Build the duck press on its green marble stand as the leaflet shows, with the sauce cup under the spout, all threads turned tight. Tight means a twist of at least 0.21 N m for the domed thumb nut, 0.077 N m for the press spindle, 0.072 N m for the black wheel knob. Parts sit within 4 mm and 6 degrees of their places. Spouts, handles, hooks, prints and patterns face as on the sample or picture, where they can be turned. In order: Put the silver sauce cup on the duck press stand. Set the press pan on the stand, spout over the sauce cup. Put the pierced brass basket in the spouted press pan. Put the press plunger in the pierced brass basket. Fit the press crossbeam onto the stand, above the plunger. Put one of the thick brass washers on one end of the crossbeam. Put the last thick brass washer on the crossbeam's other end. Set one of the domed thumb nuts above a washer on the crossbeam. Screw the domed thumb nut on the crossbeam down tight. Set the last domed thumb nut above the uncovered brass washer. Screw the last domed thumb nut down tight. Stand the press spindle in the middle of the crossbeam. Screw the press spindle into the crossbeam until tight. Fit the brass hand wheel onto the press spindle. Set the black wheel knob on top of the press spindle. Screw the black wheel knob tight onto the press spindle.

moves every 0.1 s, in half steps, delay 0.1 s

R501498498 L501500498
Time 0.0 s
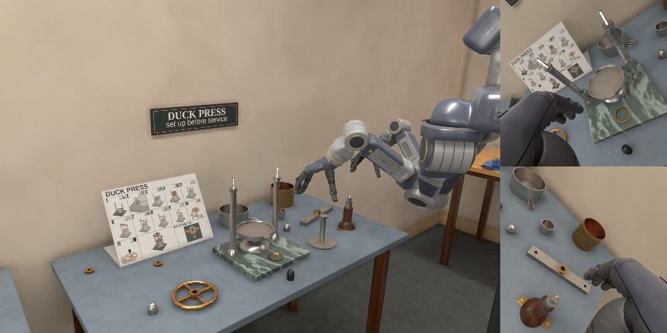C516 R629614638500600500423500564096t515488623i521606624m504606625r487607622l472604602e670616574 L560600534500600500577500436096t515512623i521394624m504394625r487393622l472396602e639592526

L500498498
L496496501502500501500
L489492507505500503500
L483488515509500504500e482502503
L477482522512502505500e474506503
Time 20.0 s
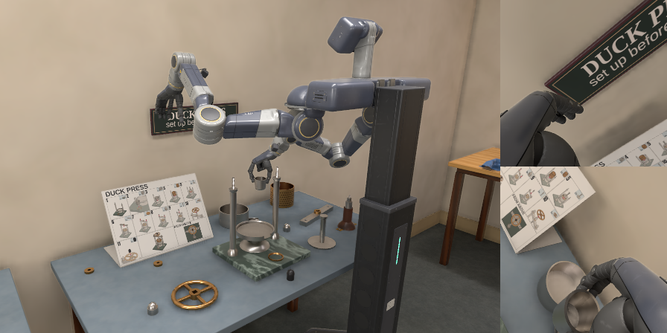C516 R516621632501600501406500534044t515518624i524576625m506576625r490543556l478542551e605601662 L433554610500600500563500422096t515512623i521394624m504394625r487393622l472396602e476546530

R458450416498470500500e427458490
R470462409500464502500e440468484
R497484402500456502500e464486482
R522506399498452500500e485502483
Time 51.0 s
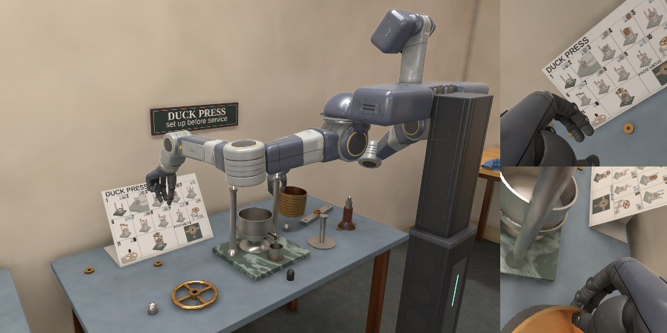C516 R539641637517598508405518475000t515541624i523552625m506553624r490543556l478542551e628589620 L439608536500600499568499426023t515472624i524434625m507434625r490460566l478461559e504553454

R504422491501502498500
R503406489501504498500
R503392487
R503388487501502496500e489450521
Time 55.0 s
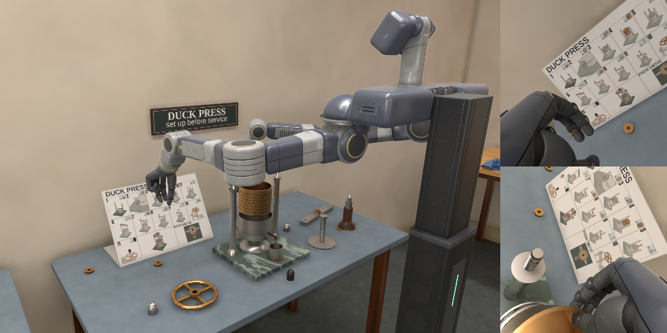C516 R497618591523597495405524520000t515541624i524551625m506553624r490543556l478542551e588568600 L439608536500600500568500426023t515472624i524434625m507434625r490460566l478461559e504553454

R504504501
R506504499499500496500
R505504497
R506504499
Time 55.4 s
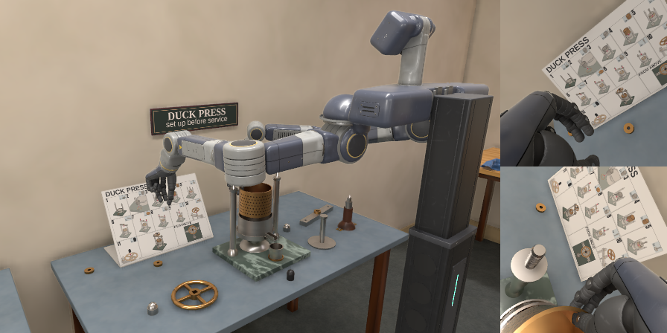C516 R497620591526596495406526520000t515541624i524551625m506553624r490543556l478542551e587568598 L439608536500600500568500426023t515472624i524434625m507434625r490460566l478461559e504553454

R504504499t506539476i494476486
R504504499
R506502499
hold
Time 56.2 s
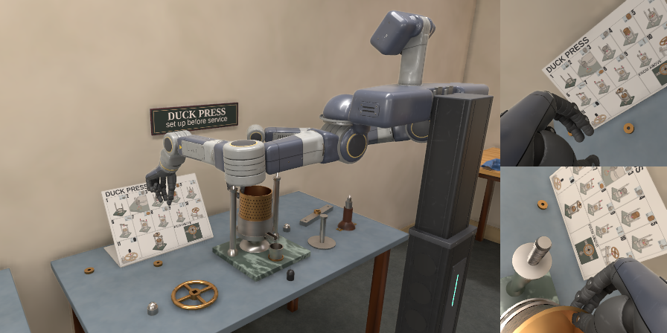C516 R497623591526596495406527520000t515541624i523551625m505553624r490543556l478542551e587569598 L439608536500600500568500426023t515472624i524434625m507434625r490460566l478461559e504553454

hold
R508492498
hold
hold
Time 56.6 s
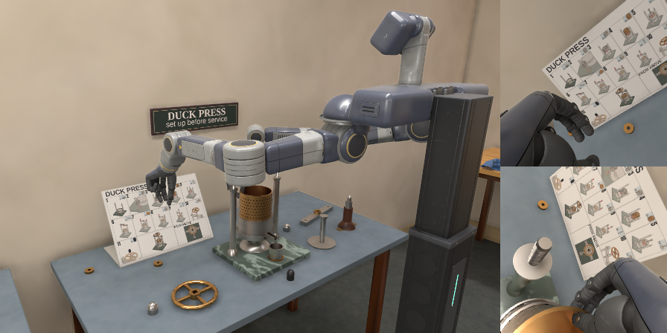C516 R497623591526596495406527520000t515541624i523551625m505553624r490543556l478542551e587569598 L439608536500600500568500426023t515472624i524434625m507434625r490460566l478461559e504553454

R506494499
hold
hold
R504504499
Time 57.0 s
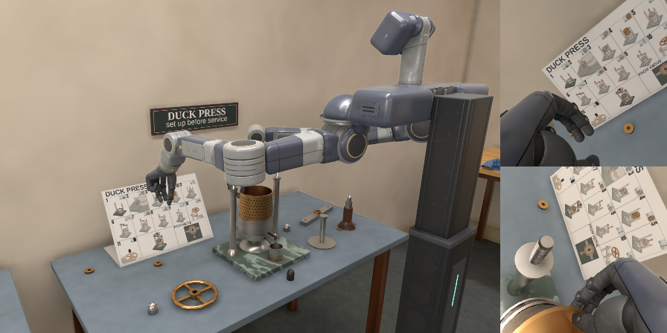C516 R497623591526596495406527520000t515541624i523551625m505553624r490543556l478542551e587569598 L439608536500600500568500426023t515472624i524434625m507434625r490460566l478461559e504553454

R504516499
R506530499
R506540499
R504542499
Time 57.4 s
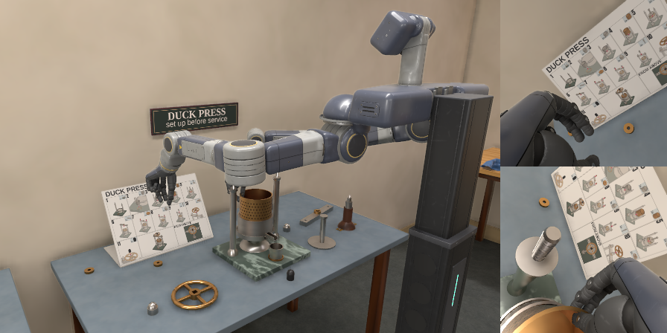C516 R497628591527596495406527520000t514541624i523551625m505553624r490543556l478542551e587571597 L439608536500600500568500426023t515472624i524434625m507434625r490460566l478461559e504553454

R504536499e500506484
R506522499e497500486
R506512500e497498486
R506502499e495494487
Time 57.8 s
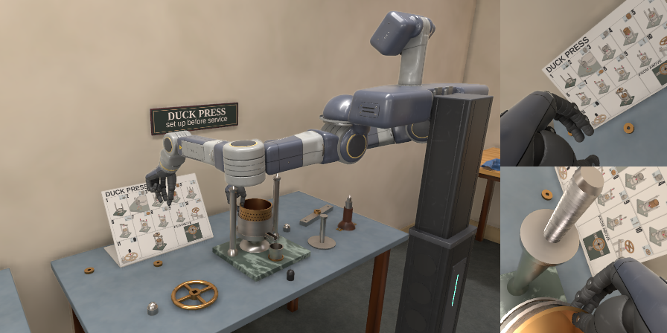C516 R497637591526596495406527520000t515541624i523551625m505553624r490543556l478542551e587575595 L439608536500600500568500426023t515472624i524434625m507434625r490460566l478461559e504553454

R506496499e496492491
Re496494493
hold
R504500499500500500500t504534481i495480489m499483490
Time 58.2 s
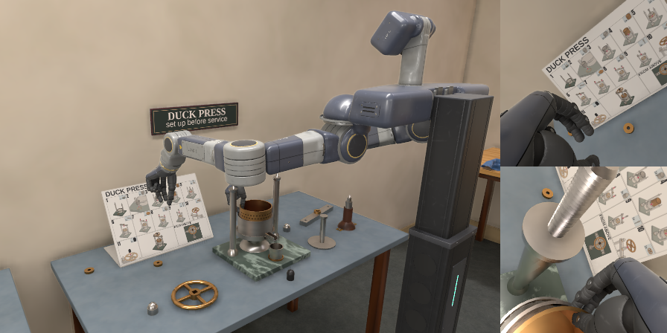C516 R497638591526596495406527520000t514541624i523551625m505553624r490543556l478542551e587575595 L439608536500600500568500426023t515472624i524434625m507434625r490460566l478461559e504553454

Rt501515494i498491496m500493496
R508498500t500499500i500501500m500501500
R506496500t500499500i499502500m500502500
R504494501t500497500i500503500m500504500
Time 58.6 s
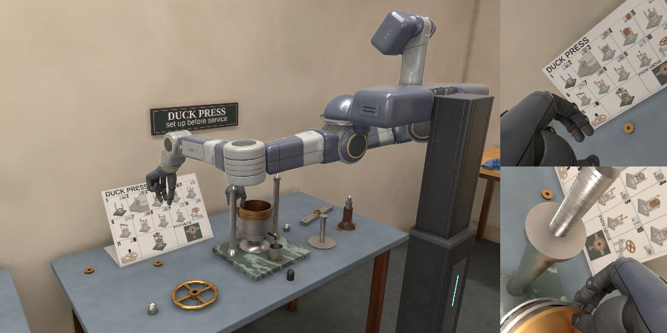C516 R497638591525597496405526520000t514540624i523551625m506552624r490543556l478542551e587575595 L439608536500600500568500426023t515472624i524434625m507434625r490460566l478461559e504553454

Rt500497500i500504500m499504500
R504494499t501490500i500511500m500510501r500498503l501498502
R506488499r500497504l500499503
R506478499t501494500r500498506l501498506
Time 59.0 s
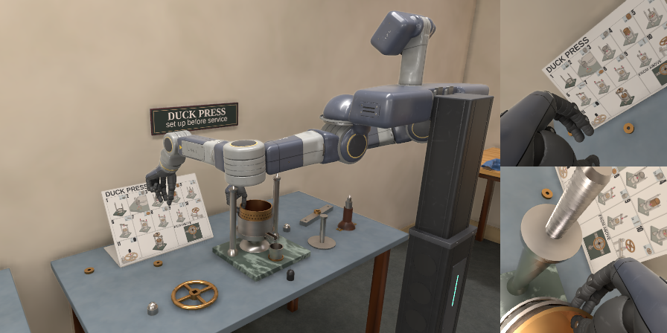C516 R497637591526596495406527520008t514535624i523558625m505559624r490542557l478541551e587574595 L439608536500600500568500426023t515472624i524434625m507434625r490460566l478461559e504553454

R504466501t500498500i501503500m501503500r500500504l500500504
R504454499r500500503l500500502
R504454499r500500502l500500502
R504462501r500500502
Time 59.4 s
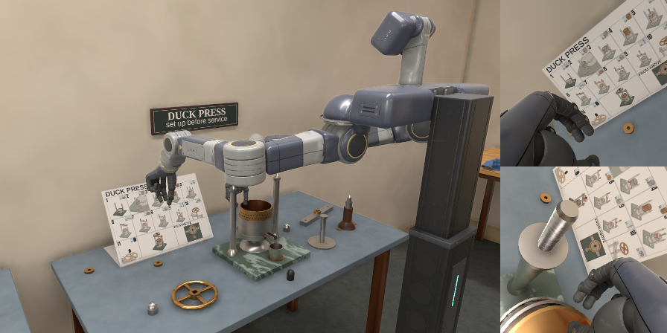C516 R497631591526596495406527520022t515528624i524565625m506565625r490541563l478540557e587572597 L439608536500600500568500426023t515472624i524434625m507434625r490460566l478461559e504553454

R504476501r500500502
Rr500500502l501500501
hold
hold
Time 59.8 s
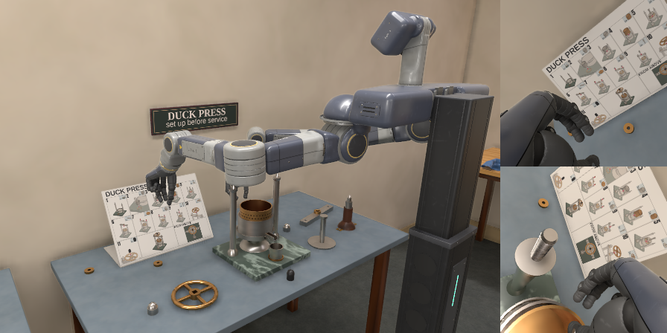C516 R497625591526596495406527520022t515528624i524565625m507565625r490540565l478540558e587570598 L439608536500600500568500426023t515472624i524434625m507434625r490460566l478461559e504553454

Rl500499501
hold
R502500500
hold
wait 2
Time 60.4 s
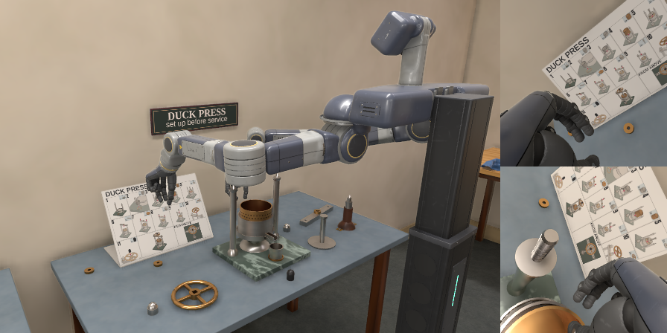C516 R497626591526596495406527520022t515528624i524565625m507566625r490540566l478539560e587570597 L439608536500600500568500426023t515472624i524434625m507434625r490460566l478461559e504553454

R506478500t500493500i500507500m500507500
R514456498500502502500t500486500i500514500m500514500
R536440497
R563436494501504504500e542498557
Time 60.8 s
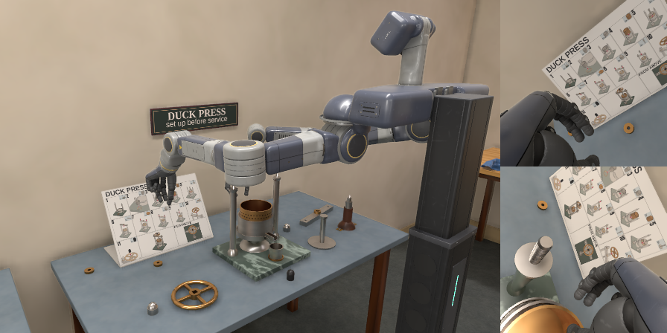C516 R498621591526597495406526520035t515522624i524572625m507572625r490540566l478539560e588569599 L439608536500600500568500426023t515472624i524434625m507434625r490460566l478461559e504553454

R581438494503506505500
R595446492503506505500
R599450491501504506500
R600452489501504506500
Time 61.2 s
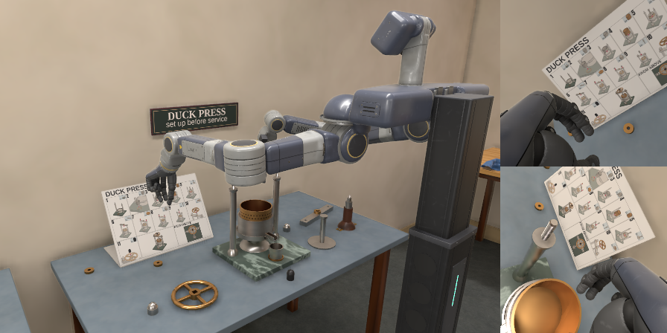C516 R514608590521598497405521525050t515514624i524579625m507579625r490540566l478539560e599571613 L439608536500600500567500426023t515472624i524434625m507434625r490460566l478461559e504553454

R601454491501506506500e560508540
R602460495502506508500e561506536
R605478500502506508500
R607502506501504506500
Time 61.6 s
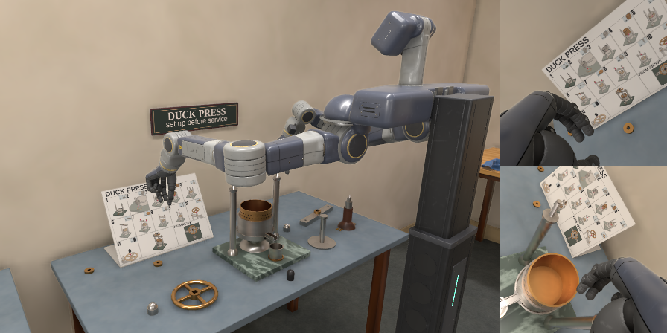C516 R535598589514599498405514529050t515514624i524579625m507579625r490540566l478539560e614574622 L439608536500600500568500426023t515472624i524434625m507434625r490460566l478461559e504553454

R597534516501504506500
R585560526501504506500e606558502
R573574529501502504500e613558490
R565578529501502504500e613560473
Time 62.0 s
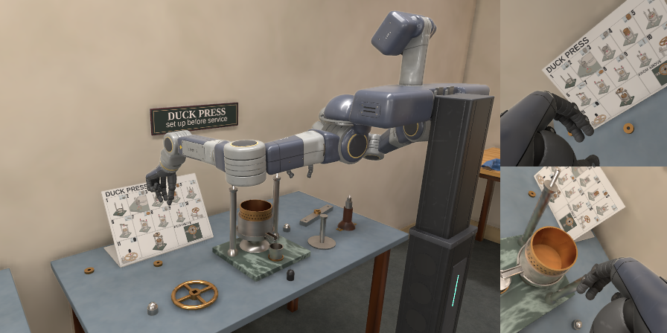C516 R555604592508600499406508532050t515514624i524579625m507579625r490540566l478539560e635585625 L439608536500600500567500426023t515472624i524434625m507434625r490460566l478461559e504553454

R563580527501502506500e616558460
R563580529501502506500e619548449
R563580529501504506500e619536441
R563578529501504506500e612522438
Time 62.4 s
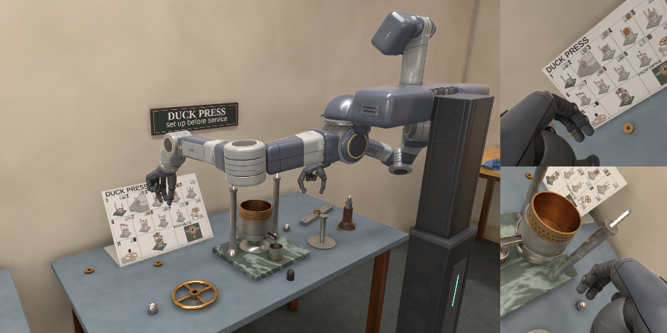C516 R569622599504600499406504534050t515514624i524579625m507579625r490540566l478539560e661597617 L439608536500600500567500426023t515472624i524434625m507434625r490460566l478461559e504553454

R556570525501502506500e593508445
R544560520
R528546513500502502500
R515534509
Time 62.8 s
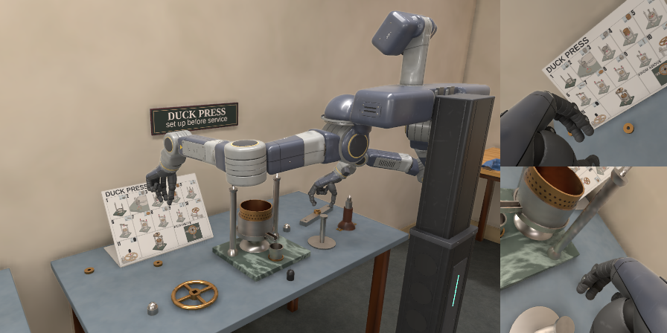C516 R580638605500600500406500535050t515514624i524579625m507579625r490540566l478539560e682599606 L439608536500600500568500426023t515472624i524434625m507434625r490460566l478461559e504553454

R507518502
hold
hold
R502508500
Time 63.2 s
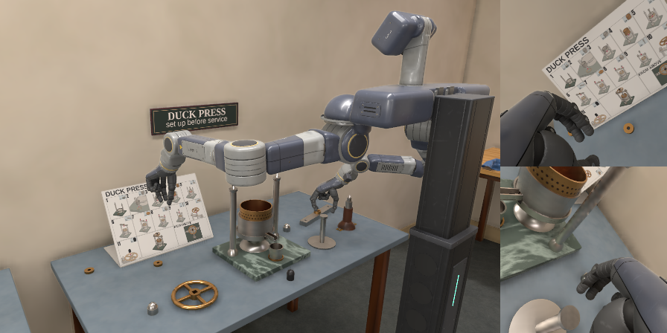C516 R582643606500600500407500536050t515514624i524579625m507579625r490540566l478539560e685599603 L439608536500600500568500426023t515472624i524434625m507434625r490460566l478461559e504553454

R502520500498500500500
R502532501
R502538500
R502536500
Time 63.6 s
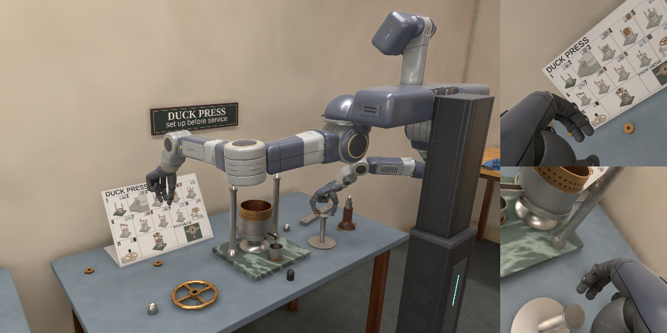C516 R582647606500600499407500536050t515514624i524579625m507579625r490540566l478539560e685600602 L439608536500600500568500426023t515472624i524434625m507434625r490460566l478461559e504553454

R502530500
R504522499
R502516500
R502508500
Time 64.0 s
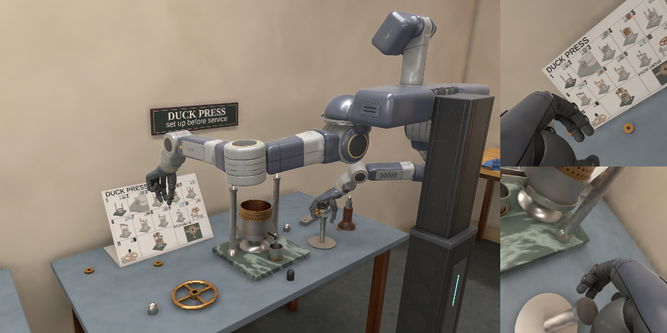C516 R582654606500600500407500536050t515514624i524579625m507579625r490540566l478539560e685601600 L439608536500600500568500426023t515472624i524434625m507434625r490460566l478461559e504553454

hold
hold
R502500500t500509500i500492500m500492500
Rt500513500i500488500m500488500
Rt500512500i500488500m500488500
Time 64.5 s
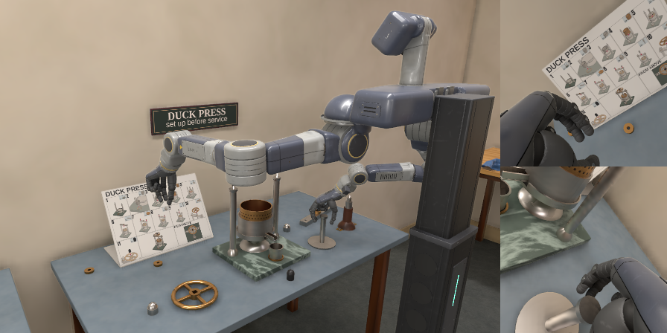C516 R582655606500600500407500536049t515514624i524579625m507579625r490540566l478539560e685602600 L439608536500600500568500426023t515472624i524434625m507434625r490460566l478461559e504553454

Rt500510500i500489500m500488500
Rt500509500i500489500m500489500
Rt500509500i500495500m500495500
Rt500498500i499495500m499500500
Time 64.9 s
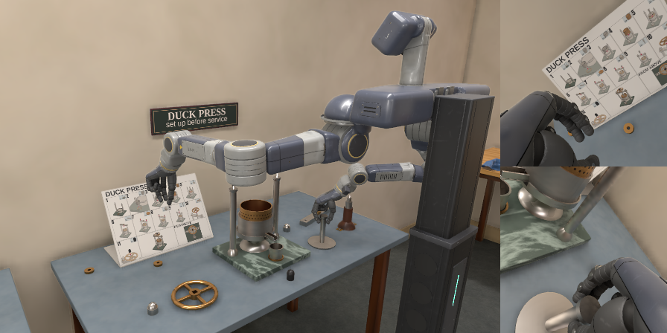C516 R582655606500600500407500536018t515530625i524562625m507562626r490540566l478539560e685602600 L439608536500600500568500426023t515472624i524434625m507434625r490460566l478461559e504553454

Rt501507498i499497499m499495498r500500499l501500499
Rt502515494i498493497m499491496r500500497l501500497
Rt502516494
Rt501517495i499493498m500491497r500500497l501500497
Rm500491497r500500497l501501497
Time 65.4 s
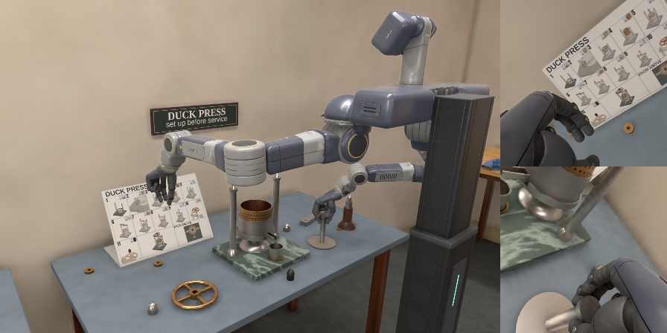C516 R582655606500600499407500536014t515531624i523559625m506561625r490540564l479539557e685602600 L439608536500600500568500426023t515472624i524434625m507434625r490460566l478461559e504553454

Rt501516496
Rt501516495r500500497l500500498
R502500500r500501497l500500498
hold
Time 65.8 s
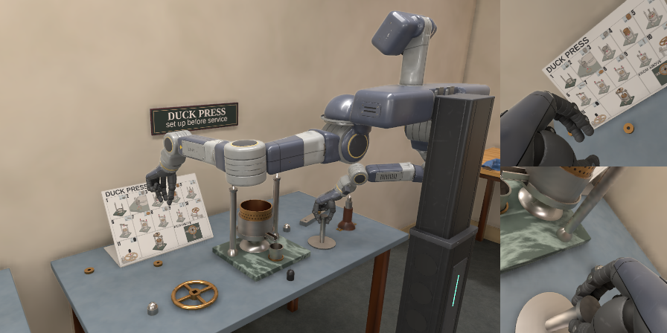C516 R582655606500600500407500536014t515531624i524559625m506561626r490540561l479540554e685602600 L439608536500600500568500426023t515472624i524434625m507434625r490460566l478461559e504553454

hold
Rr500501498l500501499
hold
R502502500
Rr499501499l500501499
Rt501517494i498493497m500491496
Rt501519493i498492497m500490495r500501499l500501499
Rt501522493i498491497m499489495r500501499
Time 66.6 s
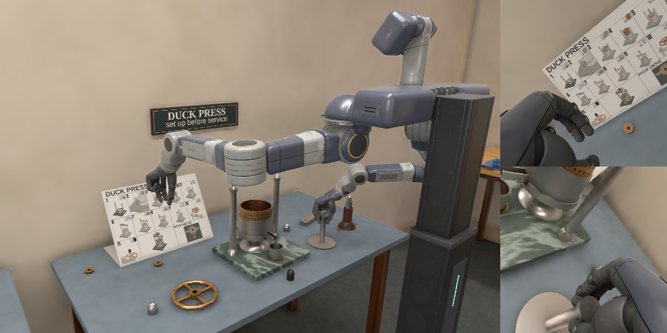C516 R582655606500600500407500536013t515531624i524559625m506560625r490542556l478541551e685602600 L439608536500600500568500426023t515472624i524434625m507434625r490460566l478461559e504553454

R502498500t501523492i498490497m499488495
R502480500
R502456500t501519494i499492497m500490496
R500422498500500500500t501521493i499490496m500488494
R497392497t502522492m500487494
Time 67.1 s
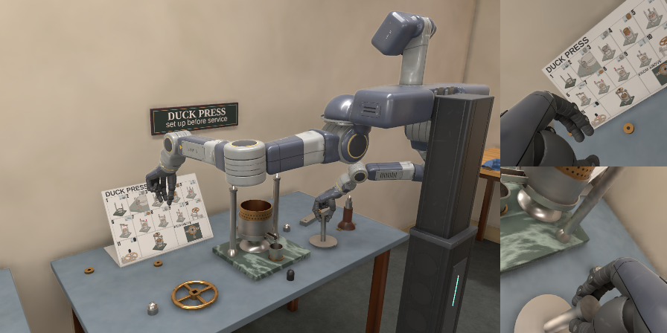C516 R582652606500600499407500536013t515532624i523559626m506561626r490543556l478542551e685601601 L439608536500600499568500426023t515472624i524434625m507434625r490460566l478461559e504553454

R496382493
R496384493
R492386492
R492386492e446468561
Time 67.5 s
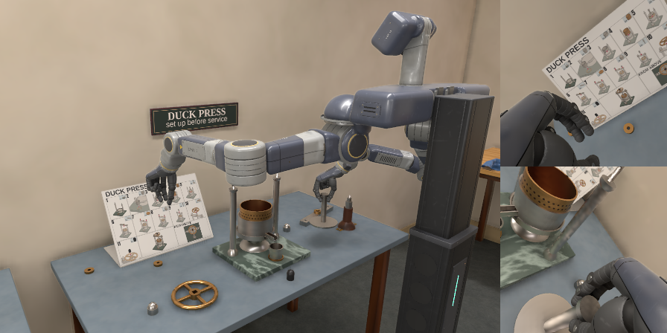C516 R580629605500600499407500536013t515531624i524559625m507561626r490543556l478542551e680598608 L439608536500600500568500426023t515472624i524434625m507434625r490460566l478461559e504553454

R492386494e443456566
R492386494500502500500e437444568
R492386492e432434565
R490386492e432426559
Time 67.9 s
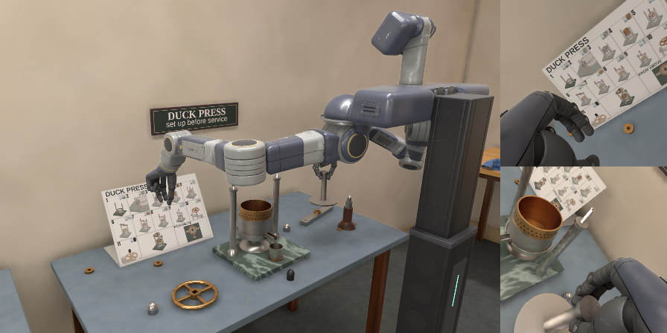C516 R578605603500600499407501536013t515532624i524559625m507561626r490543556l478542551e667589622 L439608536500600499568500426023t515472624i524434625m507434625r490460566l478461559e504553454

R483386492e429418551
R473388490e429394547
R458396488e431382536
R445404485e424394519
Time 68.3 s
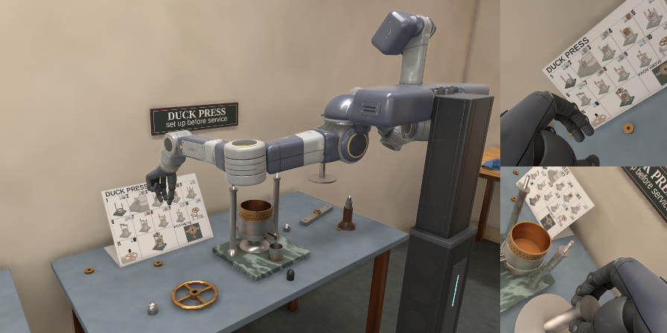C516 R574581601500600499407501537013t515532624i524559625m507561626r490543556l478542551e652570633 L439608536500600499568500426023t515472624i524434625m507434625r490460566l478461559e504553454

R429416481
R418430480500502502500
R412442479500504502500
R406454481500504502500
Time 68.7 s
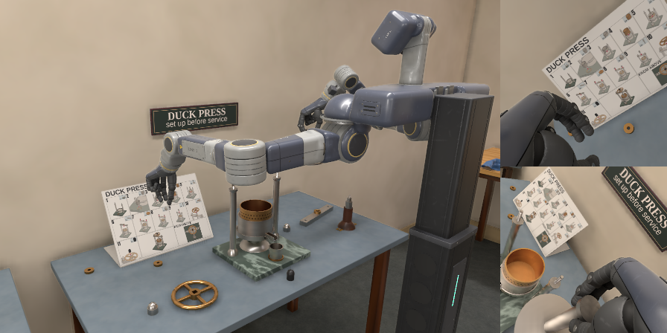C516 R558563597500600499407501537013t515532624i524559625m507561626r490543556l478542551e633551634 L439608536500600499568500426023t515472624i524434625m507434625r490460566l478461559e504553454

R402468480500506502500e418462469
R400482480500510502500e420468463
R398496481500512502500m499486493e423478458
R402512482500514502500e426486453
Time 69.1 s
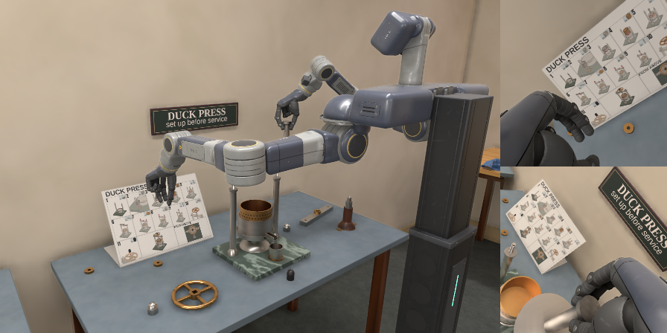C516 R536557592500600499409501542013t515532624i524559625m507561626r490543556l478542551e614542627 L439608536500600499568500426023t515472624i524434625m507434625r490460566l478461559e504553454

R413538483500514502500e440508460
R429562487500510502500
R455584493502506501500
R479598499502504501500
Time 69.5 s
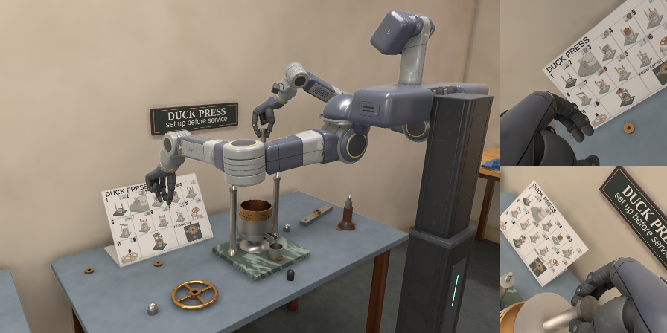C516 R515566588501600498413501550013t515532624i525559625m507561626r490543556l478542551e600543617 L439608535500600500568500426023t515472624i524434625m507434625r490460566l478461559e504553454

R496604501
R504604501
R506590500500500502500
R506572499e511542501
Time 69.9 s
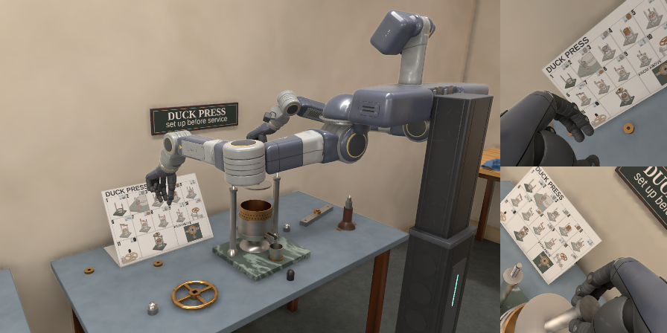C516 R512589588500600499414501551013t515532624i525559625m507561626r490543556l478542551e600556617 L439608536500600499568500426023t515472624i524434625m507434625r490460566l478461559e504553454

R503550497e506526500
R504530499e504518499
R504510501e502506500
Re500498500
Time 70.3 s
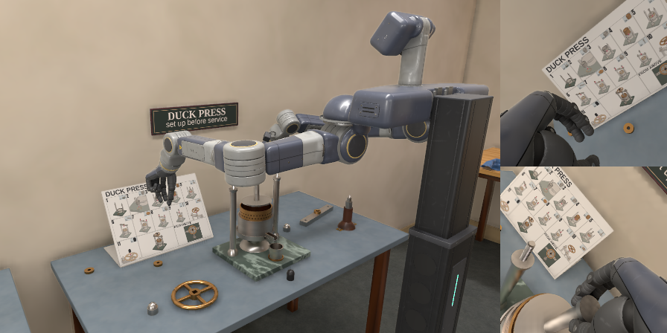C516 R512603588500600499414500551013t515532624i525559625m507561626r490543556l478542551e601564617 L439608536500600500568500426023t515472624i524434625m507434625r490460566l478461559e504553454

hold
hold
R503492497
hold
